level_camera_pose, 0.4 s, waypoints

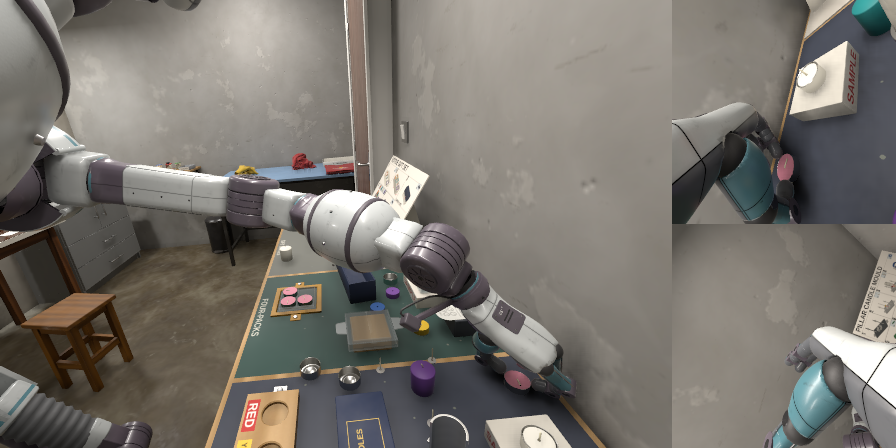R 40 -120 326, 73 5 68, 66 21 -72, 119, tips 21 -14 152, 30 130 154, 6 130 155. L 268 429 379, 29 92 25, -71 4 70, 20, tips 24 -29 133, 26 -86 135, 9 -55 93. Camera 438, -3 34 94, 100 8 0
R510470332573505568566521428119t500500500i500500500m500500500 L567607345529592525429504570020t500500500i500500500m500500500

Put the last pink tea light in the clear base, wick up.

L567607345529593525429504570012t500495500i501509500m500500499
